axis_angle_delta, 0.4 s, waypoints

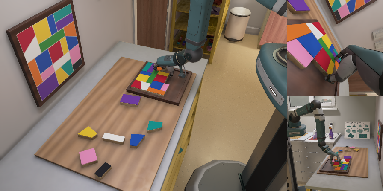R 440 -344 50, 3 -37 -93, 92 -36 17, 41, tips 15 8 124, 15 85 125, 6 44 74. Base. Camera 492 621 746, 3 -75 -66, -100 -5 0

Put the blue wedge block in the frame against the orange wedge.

position: -0.3 0.1 0.4; rotation: -0.58 0.47 -0.66 0.2; gripper: 4.0; thumb: 0.0 0.0 0.0; index: 0.0 0.0 0.0; middle: 0.0 0.0 0.0
base: 0.0 0.0 -0.1
